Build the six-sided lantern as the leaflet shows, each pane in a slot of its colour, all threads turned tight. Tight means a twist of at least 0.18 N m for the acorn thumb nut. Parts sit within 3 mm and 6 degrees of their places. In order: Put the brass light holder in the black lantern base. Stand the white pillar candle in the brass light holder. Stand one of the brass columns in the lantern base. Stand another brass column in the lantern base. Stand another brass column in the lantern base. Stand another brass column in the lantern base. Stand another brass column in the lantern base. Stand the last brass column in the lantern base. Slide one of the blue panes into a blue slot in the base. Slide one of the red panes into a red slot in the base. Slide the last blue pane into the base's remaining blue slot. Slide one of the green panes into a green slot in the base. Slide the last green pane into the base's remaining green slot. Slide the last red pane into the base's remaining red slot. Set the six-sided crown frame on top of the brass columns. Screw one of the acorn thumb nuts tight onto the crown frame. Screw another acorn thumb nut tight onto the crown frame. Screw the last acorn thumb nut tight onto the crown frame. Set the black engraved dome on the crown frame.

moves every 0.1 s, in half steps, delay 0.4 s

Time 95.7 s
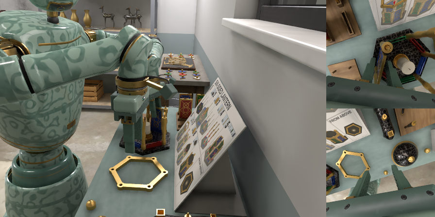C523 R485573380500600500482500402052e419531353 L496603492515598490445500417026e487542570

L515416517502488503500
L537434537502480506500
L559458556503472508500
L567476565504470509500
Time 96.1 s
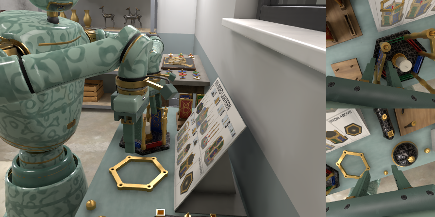C523 R485573380500600500482500402052e419531353 L496597492515598490445500417026e487538570

L570482568504470509500
L570484568504470509500
L570488568504468509500
L566506563503470508500
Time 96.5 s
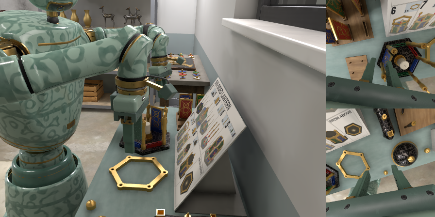C523 R485573380500600500482500402052e419531353 L504583500512599493457499410026e484529575

L560524558503472508500
L540542540502478506500
L520550520502486503500
L505532506
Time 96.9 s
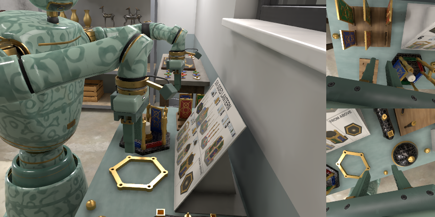C523 R485573380500600500482500402052e419531353 L519580514505600498479499402026e482527579

hold
L497500500499500498500
hold
hold
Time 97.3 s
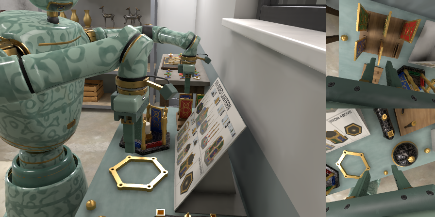C523 R485573380500600500482500402052e419531353 L529588523500600500496500400026e482531579

hold
L498516501
L498536501
L498548501
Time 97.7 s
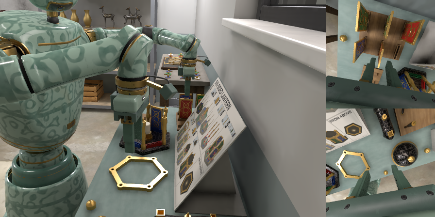C523 R485573380500600500482500402052e419531353 L529590523500600500496500400026e482532580

L500550500
L499542498
L497530500
L498514501
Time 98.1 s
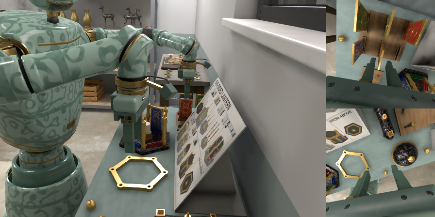C523 R485573380500600500482500402052e419531353 L529593523500600500496500400026e482534580

hold
hold
hold
L497498500500500500475
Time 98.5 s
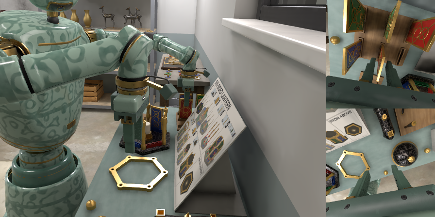C523 R485573380500600500482500402052e419531353 L529603523500600500497500400026e483539579

hold
hold
hold
L500486500
L500462500
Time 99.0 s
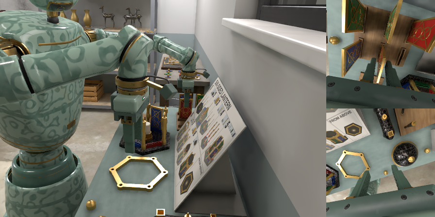C523 R485573380500600500482500402052e419531353 L529603523500600500496500400008e483539579

L496434498500496500500
L487412492500490500500
L471406484500486500500
L453412473500484500500
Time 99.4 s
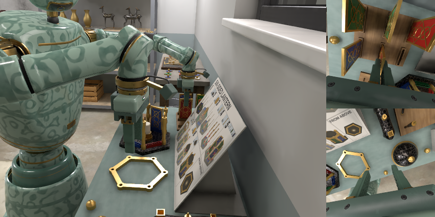C523 R485573380500600500482500402052e419531353 L529602523500600500496500400005e483539579

L438420463501482502500
L430426459500482503500
L428426459498482501500
L427428457498482501500
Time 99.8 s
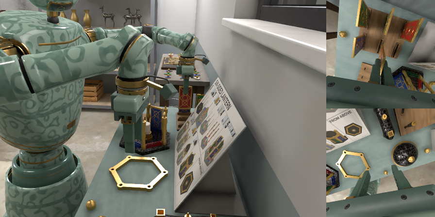C523 R485573380500600500482500402052e419531353 L526585521501600500503500400005e482529580

L428430456500482500500
L428430456501482502500
L423442455500482503500
L415464451498482501500
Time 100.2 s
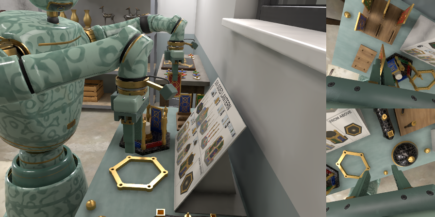C523 R485573380500600500482500402052e419531353 L512569513501600500516500401005e480517579

L413498449498482501500
L419534453500482500500
L438564463500484500500
L462586478498488501500
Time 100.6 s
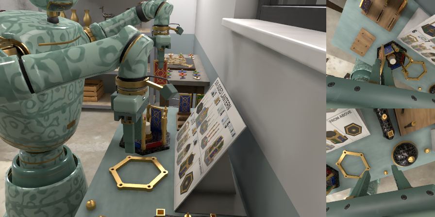C523 R485573380500600500482500402052e419531353 L496555504501600500529500404005e477504574

L481594491498492501500
L493592498e530554490
Re500502500 L496588498e529560492
L497586500
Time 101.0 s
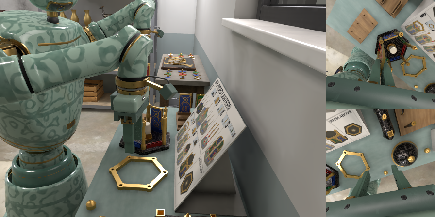C523 R485573380500600500482500402052e419531353 L479561495501600501542500409005e478499567

L498580501
L498570501
L498550501
L498522501
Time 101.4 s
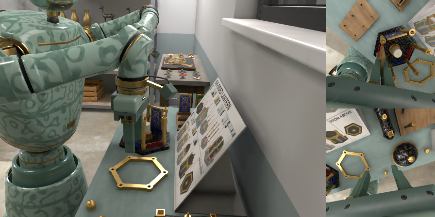C523 R485573380500600500482500402052e419531353 L477581493501600500545500411005e484510564

hold
hold
hold
hold
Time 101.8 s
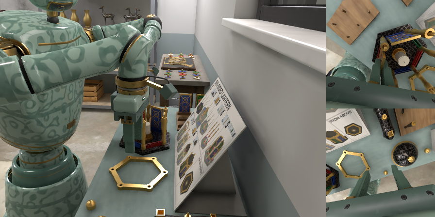C523 R485573380500600500482500402052e419532353 L477596493501600500545500411005e487520562

L498500501
L498504501500502500500
L498508501
L498512501
L498518501
L500522500
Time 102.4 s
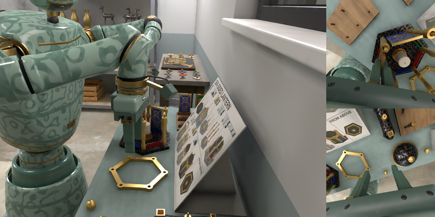C523 R485573380500600500482500402052e419532353 L477597494501600500545500411005e487520562

L500516500
hold
hold
L498502501500500500521
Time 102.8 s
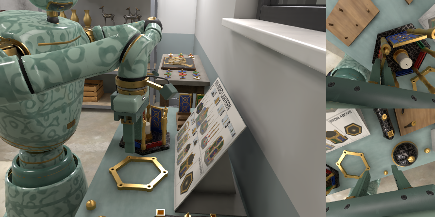C523 R485573380500600500482500402052e419532353 L477600494501600500544500410005e488522562

hold
hold
hold
L500482500
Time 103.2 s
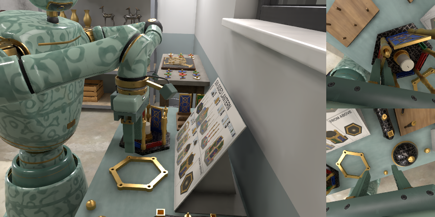C523 R485573380500600500482500402052e419532353 L477602494500600500544500410005e488524562

L500456500
L504430505500502500500
L512416513500506500500
L532426531500512500500
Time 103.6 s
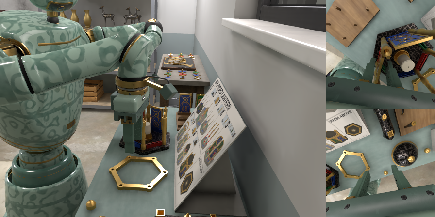C523 R485573380500600500482500402052e419532353 L477602494500600500544500410026e488524562

L554454550500516500500
L569476564500518500500e478522565
L575488569501518502500
L575494569501518502500
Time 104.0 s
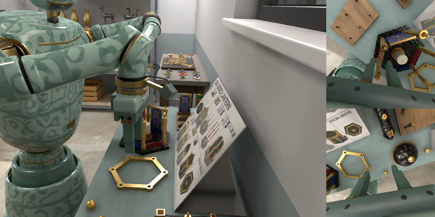C523 R485573380500600500482500402052e419532353 L478589495501600500542499409026e485515565

L574494570502520499500
L574494570502520499500
L574494570502518499500
L575494569502518499500
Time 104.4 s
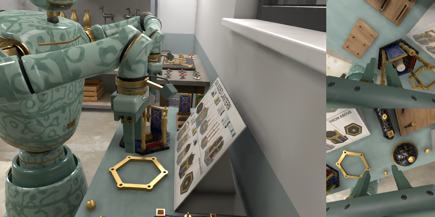C523 R485573380500600500482500402052e419532353 L492582507500600499530499405026e480518579

L574494567502518499500
L571502567500518497500
L570516565500520497500
L556534553502516499500
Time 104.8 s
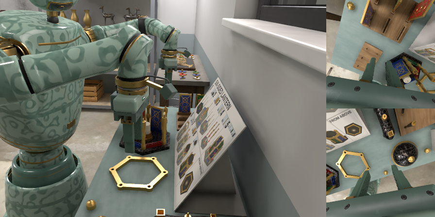C523 R485573380500600500482500402052e419532353 L509581522499600499516499401026e476522587

L532550531502510499500
L514544512
L504522502502502499500
hold
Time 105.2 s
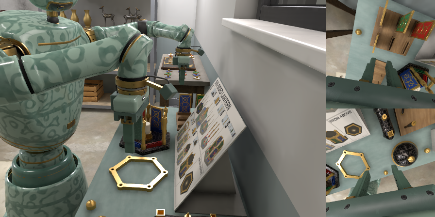C523 R485573380500600500482500402052e419532353 L525581537500600499501499400026e475526590

hold
hold
hold
hold
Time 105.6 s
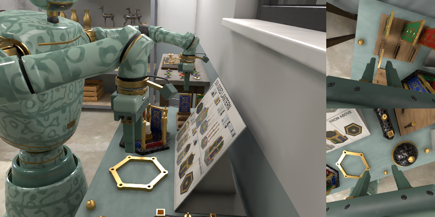C523 R485573380500600500482500402052e419532353 L529589541500600500496500400026e476531590

L497498500
hold
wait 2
L498518501499500498500
L498536501
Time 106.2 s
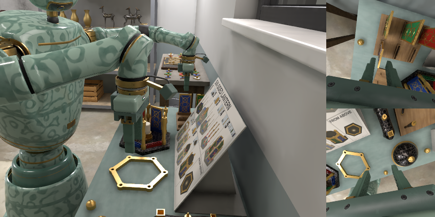C523 R485573380500600500482500402052e419532353 L529589541500600500496500400026e476531590

L498548501
L500550500
L498542501
L498528501
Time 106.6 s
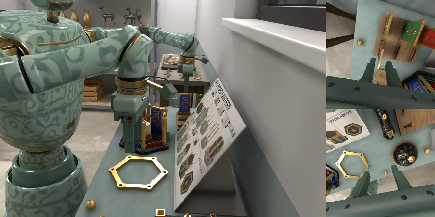C523 R485573380500600500482500402052e419532353 L529592541500600500496500400026e476532590

L498514501
hold
hold
L500498500500500500475
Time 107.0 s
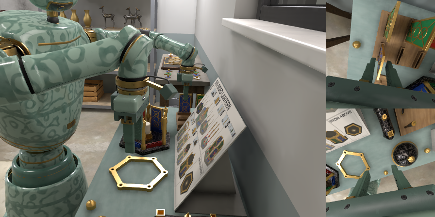C523 R485573380500600500482500402052e419532353 L529602541500600499496499400026e476536590

hold
hold
hold
L498494501
L498474501
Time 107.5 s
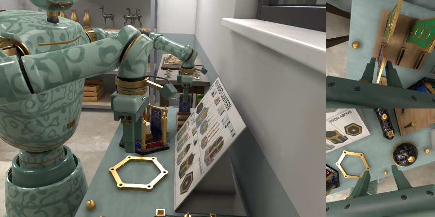C523 R485573380500600500482500402052e419532353 L529603541500600499496499400014e476537590

L498448497
L488424484500506500500
L479412471500510500500
L470412455500512500500
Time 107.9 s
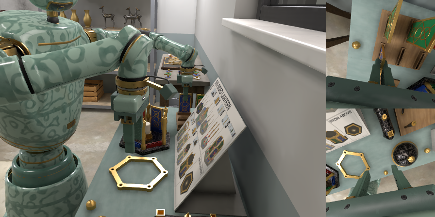C523 R485573380500600500482500402052e419532353 L529602541500600499496499400005e476537590

L460420442500514500500
L451438427501516502500
L445458419501516502500
L442470414498516501500
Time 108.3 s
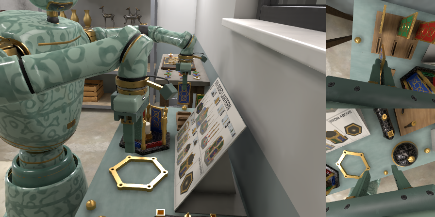C523 R485573380500600500482500402052e419532353 L526586537501600499492499400005e476531590

L440472415498516501500
L439472413500516500500
L439472410500516500500
L441472412498516501500
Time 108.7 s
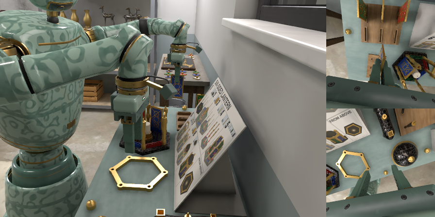C523 R485573380500600500482500402052e419532353 L515574521501600500480500402005e478523584

L439472413498516501500
L439472413500516500500
L441472412500516500500
L441472412498516501500
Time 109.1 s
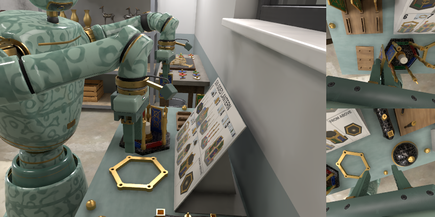C523 R485573380500600500482500402052e419532353 L502569502501600500468501405005e482516573

L440474415498516501500
L440486415497516500500
L444502420499514498500
L459538441500512500500
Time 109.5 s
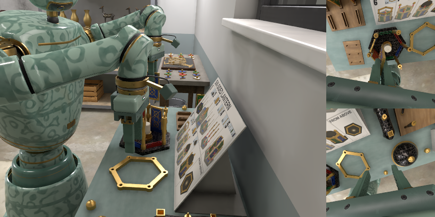C523 R485573380500600500482500402052e419532353 L489563483501600501457501410005e485509557

L477572465498508501500
L489588485
L496590498
L500588503
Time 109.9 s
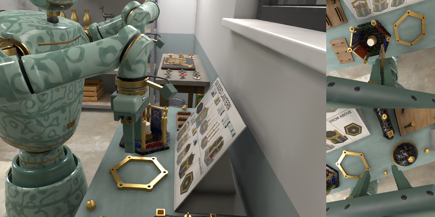C523 R485573380500600500482500402052e419532353 L477562465501600501447501415005e484504539

L500586503e515562497
L501578502e511558495
L498564501e507548492
L498534501
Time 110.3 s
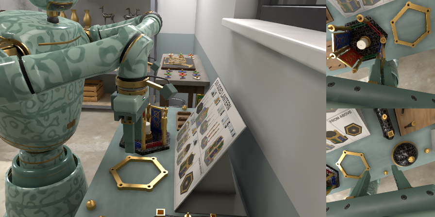C523 R485573380500600500482500402052e419532353 L475581462500600500445500417005e488515533

hold
hold
L498498501
hold
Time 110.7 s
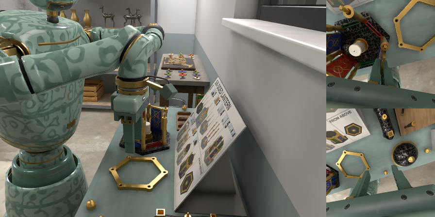C523 R485573380500600500482500402052e419531353 L475597462500600500445500417005e490527532

L500502500
L500504500500502500500
L500508500
L500512500
L500518500
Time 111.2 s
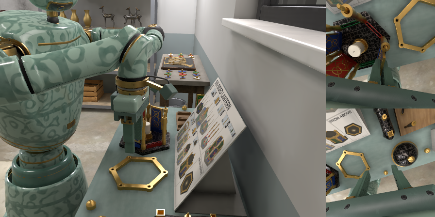C523 R485573380500600500482500402052e419532353 L475597462500600500445500417005e490528532

L498522501
L498516501
hold
hold
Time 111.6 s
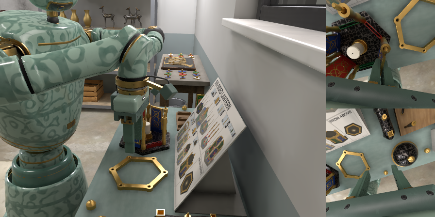C523 R485573380500600500482500402052e419532353 L475600462500600500444500417005e490529532

hold
L498502501500500500521
hold
hold
hold
